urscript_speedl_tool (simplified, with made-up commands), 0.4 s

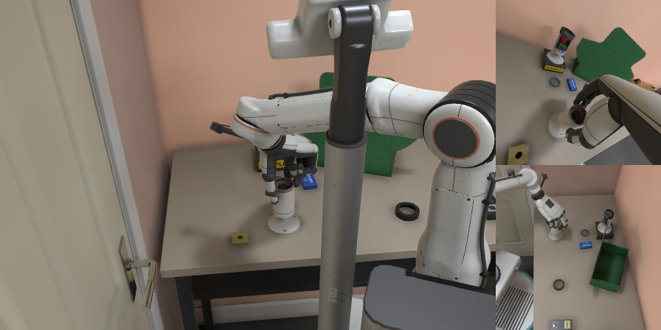R 49 734 987, 1 100 -1, 55 0 83, 62, tips 21 25 176, 34 108 178, 9 108 178, -14 57 93, -31 56 84. Base. Camera 854, -3 56 83, 100 5 0

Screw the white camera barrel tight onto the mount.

speedl(in_tool([0.002, -0.001, 0.000, 0.00, 0.00, -1.52]), a=5)
rq_move(139)
set_thumb([0.000, 0.000, 0.000])
set_index([0.000, 0.000, 0.000])
set_middle([0.000, 0.000, 0.000])
set_ring([0.000, 0.000, 0.000])
set_little([0.000, 0.000, 0.000])
set_base([0.000, 0.000, 0.000])
